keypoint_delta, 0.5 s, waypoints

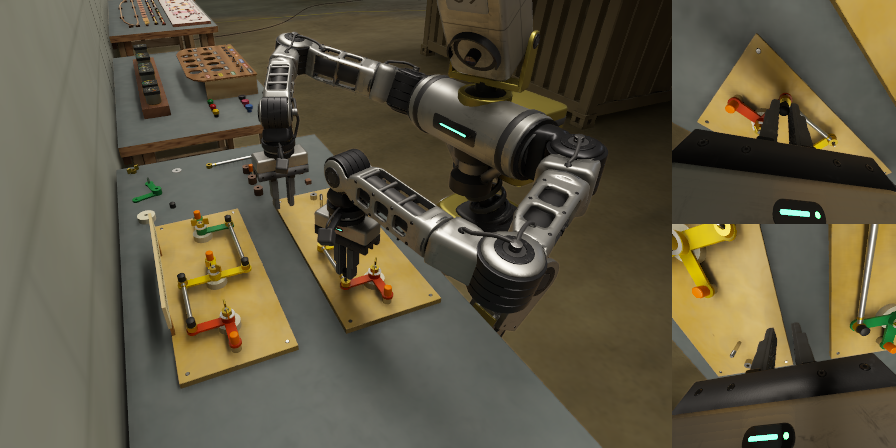R -124 550 870, 0 100 0, -92 0 -40, 22. L 13 565 652, -1 100 0, -80 0 60, 14. Base. Camera 1496, -1 58 82, 100 1 0

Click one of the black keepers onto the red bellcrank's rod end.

R500500500500500500500500500 L499505502506500496493500505 B499500500
